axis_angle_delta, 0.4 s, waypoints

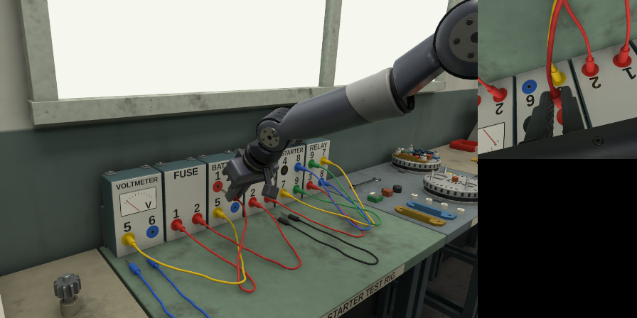R 614 208 112, 60 12 -79, -19 98 0, 12. Base. Camera -78 557 423, 85 -44 -28, -45 -89 3

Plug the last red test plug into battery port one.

position: 0.6 -0.1 0.2; rotation: -0.07 -0.91 -0.41 0.4; gripper: 0.0
base: 0.0 0.0 0.0
